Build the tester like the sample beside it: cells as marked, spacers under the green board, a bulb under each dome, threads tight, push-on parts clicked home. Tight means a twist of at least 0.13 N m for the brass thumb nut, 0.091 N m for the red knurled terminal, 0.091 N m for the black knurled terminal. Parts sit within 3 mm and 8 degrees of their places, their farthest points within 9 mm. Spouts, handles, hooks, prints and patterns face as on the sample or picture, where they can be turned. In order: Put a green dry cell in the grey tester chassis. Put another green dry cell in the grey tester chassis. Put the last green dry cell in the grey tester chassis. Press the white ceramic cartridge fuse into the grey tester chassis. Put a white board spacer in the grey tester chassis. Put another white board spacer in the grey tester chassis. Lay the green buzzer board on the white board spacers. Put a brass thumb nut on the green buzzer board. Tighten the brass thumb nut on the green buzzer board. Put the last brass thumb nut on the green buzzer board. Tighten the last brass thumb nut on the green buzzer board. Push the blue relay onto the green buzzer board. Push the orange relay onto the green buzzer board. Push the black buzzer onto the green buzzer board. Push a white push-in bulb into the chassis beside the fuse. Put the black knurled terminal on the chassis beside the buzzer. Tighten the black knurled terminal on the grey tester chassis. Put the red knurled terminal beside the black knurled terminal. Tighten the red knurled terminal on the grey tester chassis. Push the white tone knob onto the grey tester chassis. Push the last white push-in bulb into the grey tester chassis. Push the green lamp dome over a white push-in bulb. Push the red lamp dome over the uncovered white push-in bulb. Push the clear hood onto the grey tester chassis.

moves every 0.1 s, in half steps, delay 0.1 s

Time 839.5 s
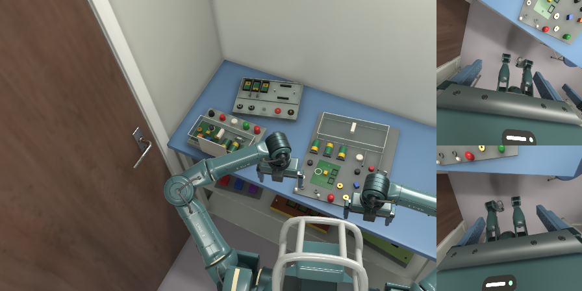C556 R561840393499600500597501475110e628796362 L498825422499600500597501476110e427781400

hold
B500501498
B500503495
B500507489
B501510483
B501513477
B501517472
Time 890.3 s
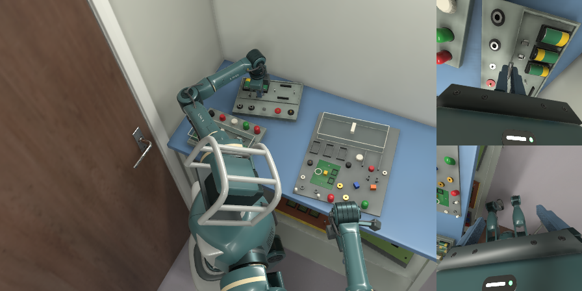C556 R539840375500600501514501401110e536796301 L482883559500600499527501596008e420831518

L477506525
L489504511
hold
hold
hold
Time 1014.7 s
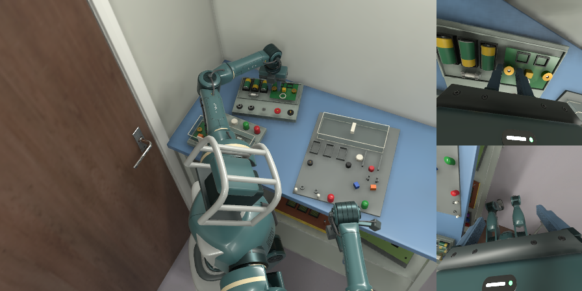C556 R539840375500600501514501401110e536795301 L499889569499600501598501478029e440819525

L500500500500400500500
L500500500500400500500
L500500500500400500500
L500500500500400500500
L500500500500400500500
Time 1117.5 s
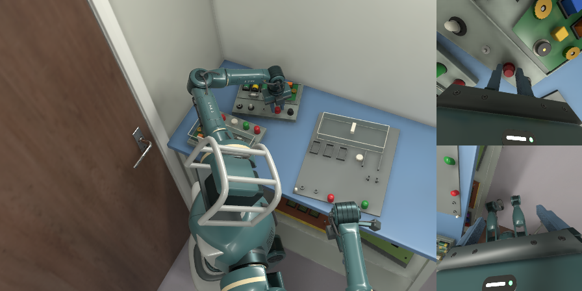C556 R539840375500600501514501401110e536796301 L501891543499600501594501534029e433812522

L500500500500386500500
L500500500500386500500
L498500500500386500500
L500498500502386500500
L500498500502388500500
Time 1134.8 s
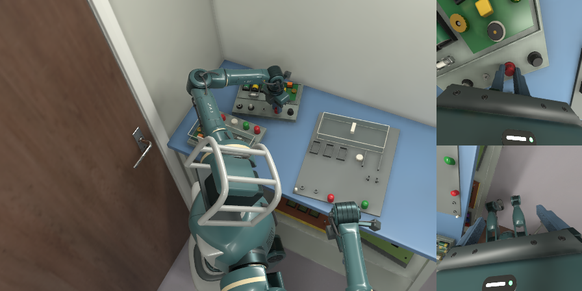C556 R539840375500600501514501401110e536796301 L500891542500600500559500419019e432812522

hold
L500500500500500500500
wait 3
L500500500500500500510
L500500500500500500507
hold
hold
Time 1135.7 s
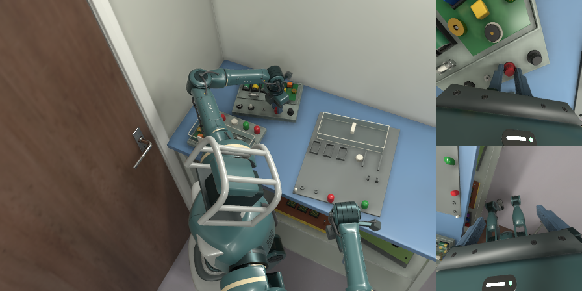C556 R539840375500600501514501401110e536796301 L500891542500600500557500418026e432812522

hold
L500494500
L502484502500502500509
L506472496500500500500
L515464489500496500500
L534468472500486500500
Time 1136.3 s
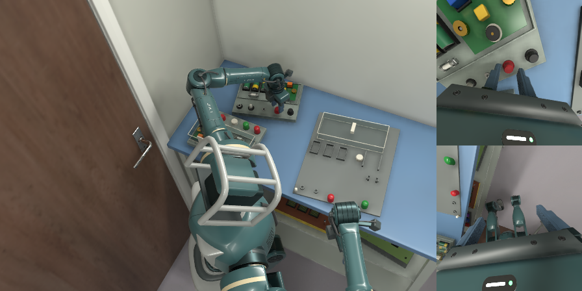C556 R539840375500600501514501401110e536796301 L501887542500600500557501418035e432812522

L555480455500470500500
L569490442500456500500
L578496434500448500500
L580500432500442500500
L580500432500442500500
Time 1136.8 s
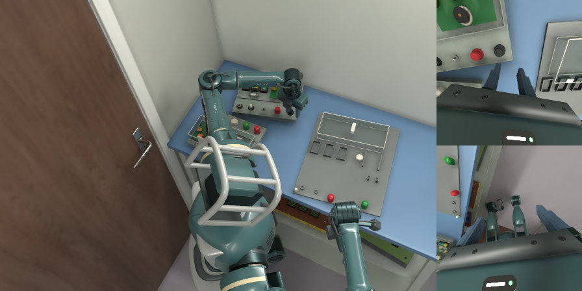C556 R539840375500600501514501401110e536796301 L518883528500600501582501443035e442819525

L582500432498442500500
L582500432498440500500
L580500432500442500500
L580500430502442500500e591540483
L580502432500442498500e594534475
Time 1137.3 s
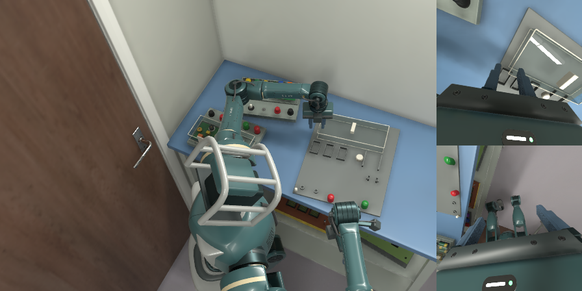C556 R539840375500600501514501401110e536796301 L540883510499600500600501493035e465836526

L582500434500442498500e590532469
L580502432500442500500
L580500432500442500500
L580502432500442500500
L578504436500442500500
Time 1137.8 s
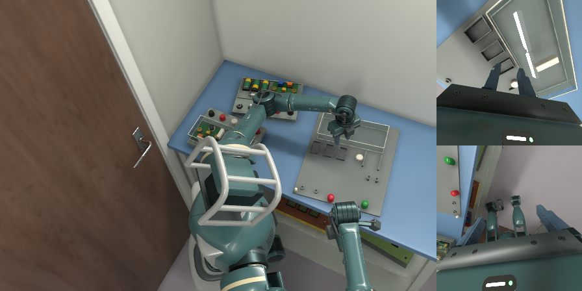C556 R539840375500600501514501401110e536796301 L561883492499600500589500545035e490843516

L565508446502442498500
L548514459502442498500
L529522476500442500500
L513532491500444500500
L502530498500454500500
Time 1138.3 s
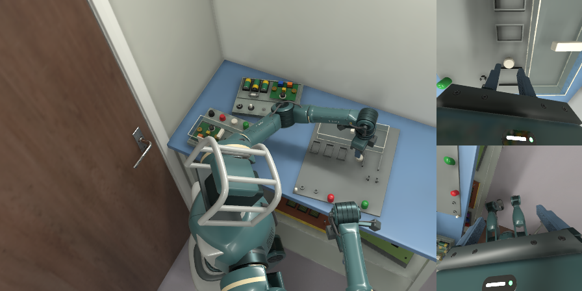C556 R539840375500600501514501401110e536796301 L575887481499600501553500585035e506847504

L500518500500470498500
L500506500500484498500
L500502500500494500500
L500500500
hold
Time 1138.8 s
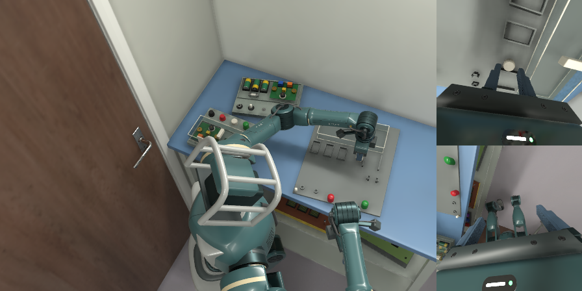C556 R539840375500600501514501401110e536796301 L575891480499600501535499594035e505849503

hold
L500506500
L500512500
L500524500
L500530500
L500528500
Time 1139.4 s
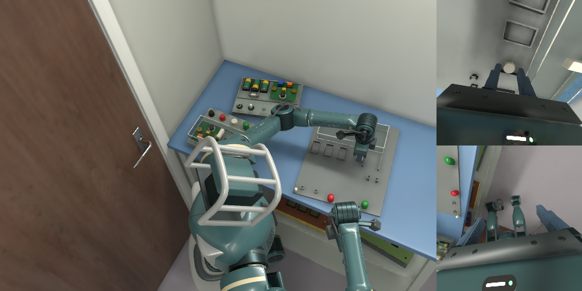C556 R539840375500600501514501401110e536796301 L575894480499600501535499594035e505850503

L500518500
L500508500
hold
hold
L500500500500498500465
hold
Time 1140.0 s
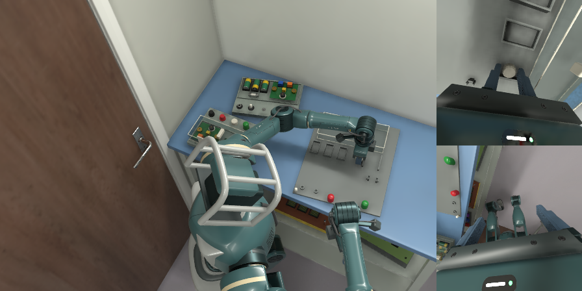C556 R539840375500600501514501401110e536796301 L575897480499600501535499594035e505851503

hold
hold
hold
hold
L500488500
L500472500
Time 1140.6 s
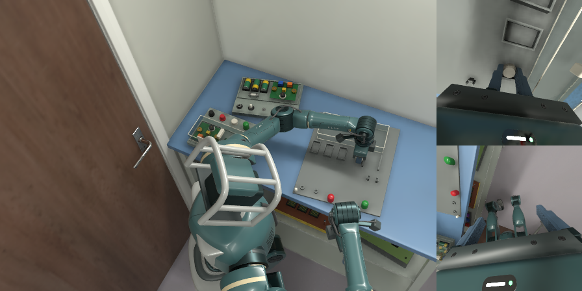C556 R539840375500600501514501401110e536796301 L575897480499600501534500594026e505852503

L500450502
L498438502
L490444505500502500500
L479462515500504500500e483474525
L456478534500508500500
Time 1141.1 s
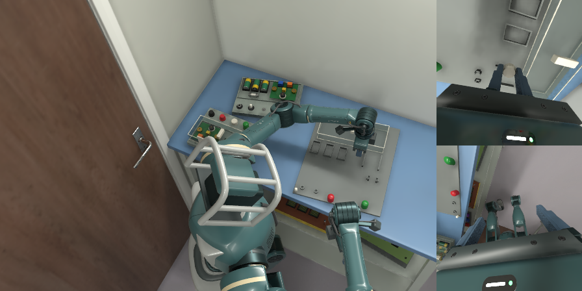C556 R539840375500600501514501401110e536796301 L574884481500600501535499594026e505847504

L433488552500514500500
L416496561500520500500
L410500565498524502500
L410500567498526502500
L412498567500526500500
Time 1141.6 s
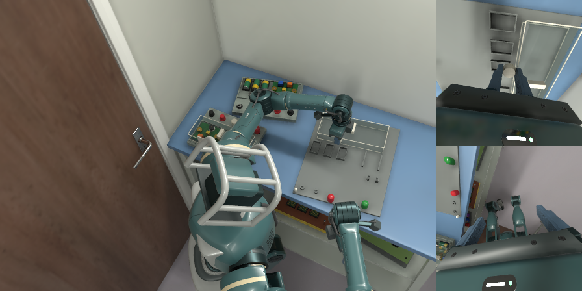C556 R539840375500600501514501401110e536796301 L554882496500600500550500587026e487843518

L410500567500526500500
L410500567500526502500
L410500567500524502500
L410500567500524500500
L410500567500526500500
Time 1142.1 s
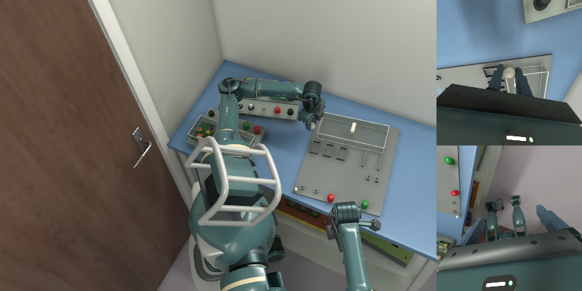C556 R539840375500600501514501401110e536796301 L530882514500600501569500572026e459832526

L410500567500526502500
L410500569500526502500
L412498567500526500500
L410498567500526500500
L412500567500526500500
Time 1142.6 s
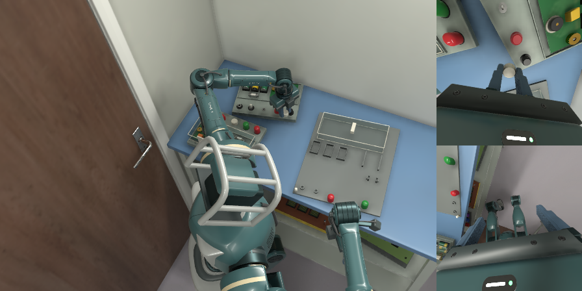C556 R539840375500600501514501401110e536796301 L505882532499600500585500553026e435813523

L418502562500526500500
L429504554500524500500
L450506537502518500500
L469506522502512502500
L485504511500506502500
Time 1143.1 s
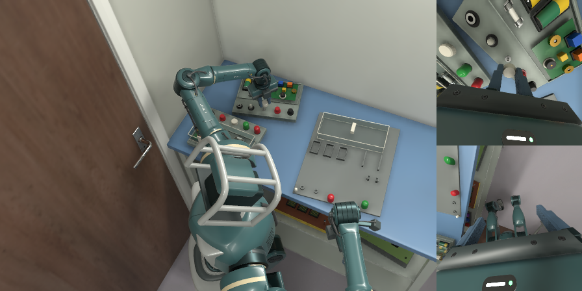C556 R539840375500600501514501401110e536796301 L487883545500600501594500535026e423804516

hold
hold
hold
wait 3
L500508498
L502516498
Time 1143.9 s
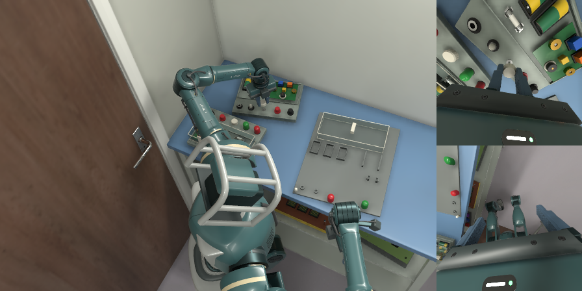C556 R539840375500600501514501401110e536796301 L486883546499600500594501534026e422803516

L502526500
L500534500
L500530500
L500522500
L500516500
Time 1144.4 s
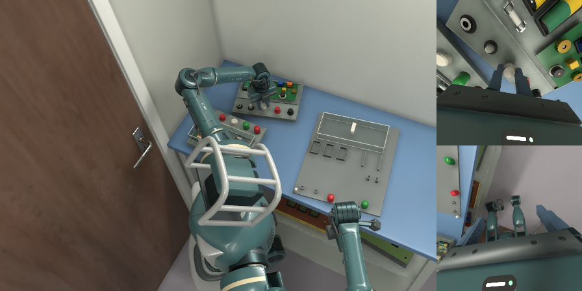C556 R539840375500600501514501401110e536796301 L486890546499600500594501534026e424805517

L500514500
L500508500
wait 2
L500508500
L500512500500502500500
L500516500
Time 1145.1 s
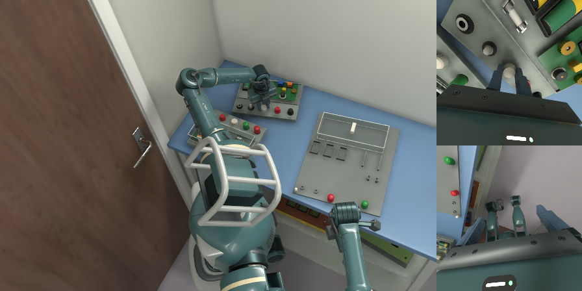C556 R539840375500600501514501401110e536796301 L486892546499600500594501534026e425805518

L500522500
L500526500
L500532500
L500536500
L500540500
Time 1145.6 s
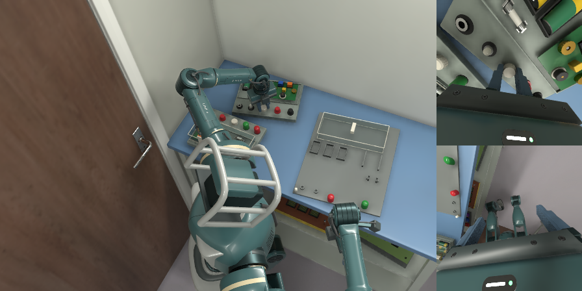C556 R539840375500600501514501401110e536796301 L486892546499600501594500533026e425805518

L502504502
hold
hold
hold
hold
